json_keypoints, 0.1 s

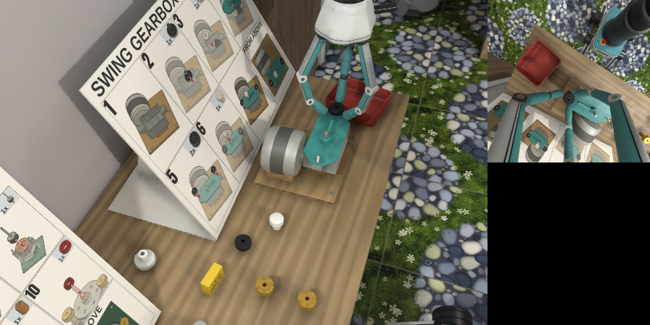R 408 -195 89, 0 0 -100, 11 99 0, 30, tips 0 -22 200, 19 11 199, -19 11 199. Camera 371 425 648, 21 -63 -75, -97 -24 -6
{"arm": {"points": [407.5, -194.6, 209.4, 404.9, -220.1, 89.6, 410.5, -170.1, 89.3], "thumb": [0.0, -21.6, 199.5], "index": [18.9, 10.7, 199.1], "middle": [-18.5, 10.6, 199.5]}}

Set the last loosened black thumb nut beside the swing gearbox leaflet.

{"arm": {"points": [407.8, -194.6, 209.3, 405.5, -217.5, 89.4, 410.1, -172.5, 89.3], "thumb": [0.0, -16.6, 199.6], "index": [14.9, 8.7, 199.1], "middle": [-14.5, 8.6, 199.5]}}
